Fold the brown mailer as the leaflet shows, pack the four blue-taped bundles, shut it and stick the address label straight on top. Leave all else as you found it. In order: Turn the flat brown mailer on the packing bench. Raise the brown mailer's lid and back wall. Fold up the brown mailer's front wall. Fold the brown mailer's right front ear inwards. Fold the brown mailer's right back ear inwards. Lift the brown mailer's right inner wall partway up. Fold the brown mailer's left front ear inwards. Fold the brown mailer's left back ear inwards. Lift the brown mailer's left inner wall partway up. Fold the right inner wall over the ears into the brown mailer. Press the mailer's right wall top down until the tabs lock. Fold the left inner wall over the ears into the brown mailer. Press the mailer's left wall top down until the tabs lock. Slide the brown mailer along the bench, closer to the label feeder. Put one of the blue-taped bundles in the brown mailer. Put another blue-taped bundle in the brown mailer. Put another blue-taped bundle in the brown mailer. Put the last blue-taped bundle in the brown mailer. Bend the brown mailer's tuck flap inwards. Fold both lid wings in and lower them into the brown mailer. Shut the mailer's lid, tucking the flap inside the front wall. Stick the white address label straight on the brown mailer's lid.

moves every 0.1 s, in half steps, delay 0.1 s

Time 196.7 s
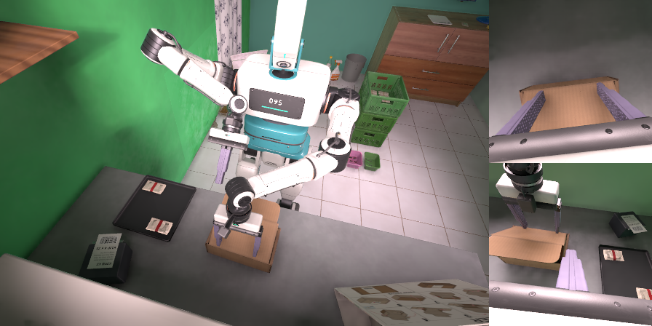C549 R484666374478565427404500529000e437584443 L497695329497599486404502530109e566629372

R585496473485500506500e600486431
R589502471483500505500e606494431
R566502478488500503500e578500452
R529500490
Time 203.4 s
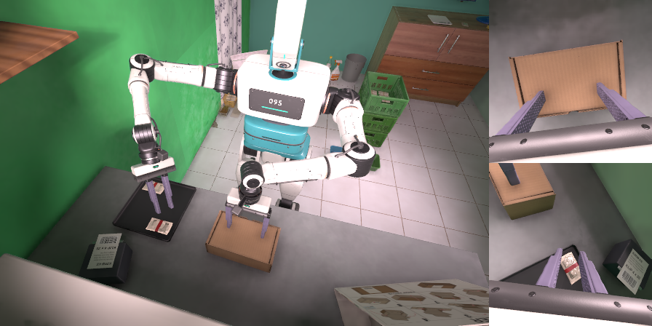C549 R429689358518584448427477436035e406620465 L504700347496599486405500531109e581628368

R408500458494468511500
R413502462489468514500
R416506467482468519500
R423510475475468526500
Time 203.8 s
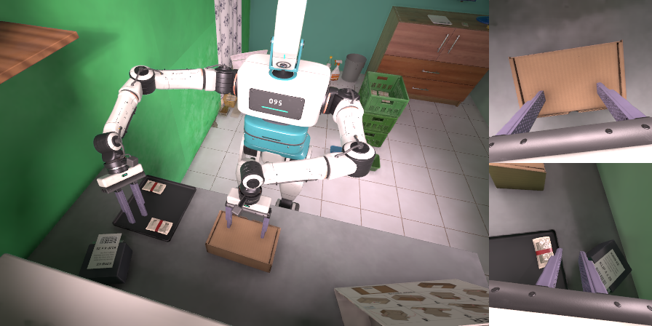C549 R409689349524582448447467422035e407626457 L504700347496599487405500531109e581628368

R430514483465468531500
R436518488458466533500
R441520491454466535500
R444520494451466536500
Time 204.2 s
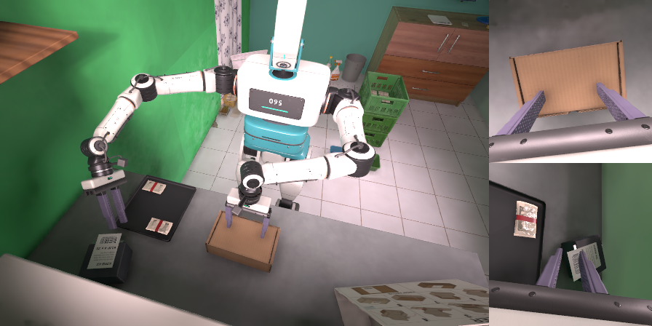C549 R394693346522571433477437426035e405636461 L504700347496599487405500531109e581628368

R450518496456470534500
R468512498473482522500
hold
hold
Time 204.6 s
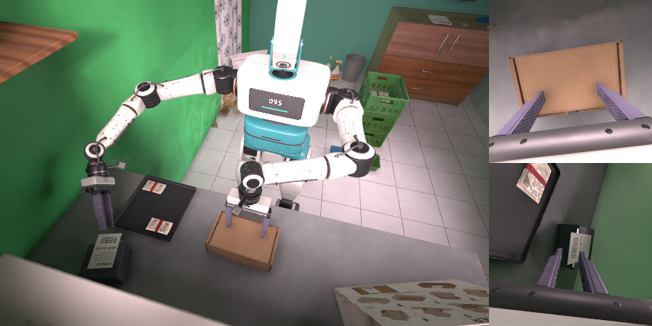C549 R385696345522556420503418443035e405643464 L504700347496599487405500531109e581628368

hold
R500500500
hold
hold
R502498501
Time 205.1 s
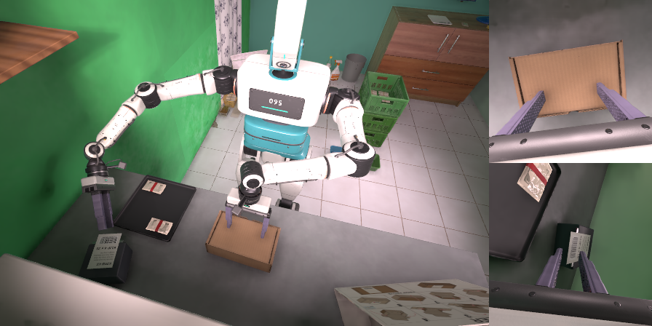C549 R386696345522556421503418443035e405643464 L504700347496599487405500531109e581628368

hold
hold
R501502498 L500502500
R505508491 L500494500
R508512481 L500484500
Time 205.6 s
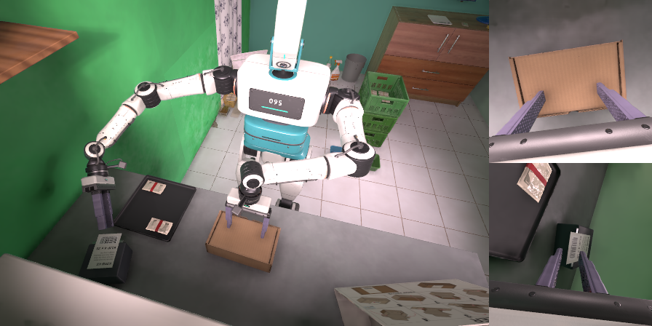C549 R386696345522556421503418443035e405643464 L504700347496599487405500531109e581628368

R509512476 L500476497
R510510477 L505476494502500501460
R506498482 L528476471505500507460
R506486487500500500465 L552474444508500512460
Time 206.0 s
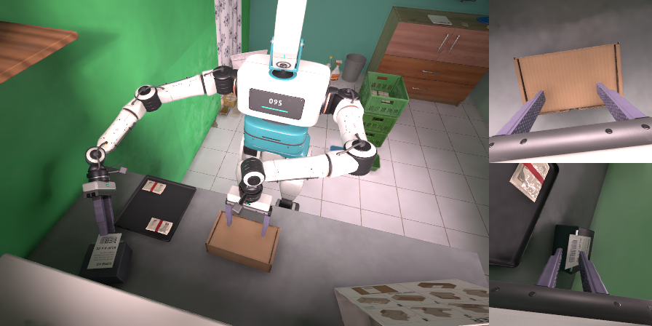C549 R388698340523557421503418443035e406645459 L505695346495599488405499531109e585626367

R502486494 L565474431510502516500
R501492498 L566476430512502517500
L563476430510502516460
L560478438510500513460
